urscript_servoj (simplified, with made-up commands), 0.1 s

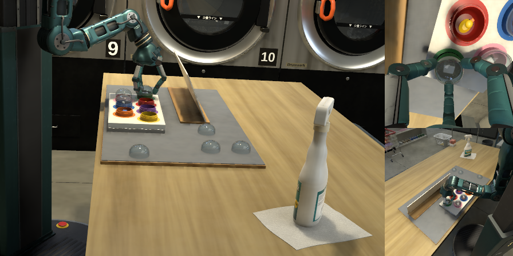R joints -66 -11 120 -25 -78 -142, 237 236 71, 0 0 -100, -90 -44 0, 47, tips 0 -31 151, 28 16 151, -28 16 151. Torso joints 736. Base. Camera 1205 -1396 560, -41 86 -31, 89 45 8
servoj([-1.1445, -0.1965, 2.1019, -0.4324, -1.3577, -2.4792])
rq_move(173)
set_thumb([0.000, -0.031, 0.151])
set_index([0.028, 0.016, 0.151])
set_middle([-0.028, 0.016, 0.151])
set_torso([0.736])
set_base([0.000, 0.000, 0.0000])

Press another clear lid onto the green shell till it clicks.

servoj([-1.1438, -0.1949, 2.1002, -0.4320, -1.3574, -2.4799])
rq_move(199)
set_thumb([0.000, -0.009, 0.142])
set_index([-0.001, -0.001, 0.136])
set_middle([-0.001, 0.001, 0.138])
set_base([0.000, 0.000, 0.0006])
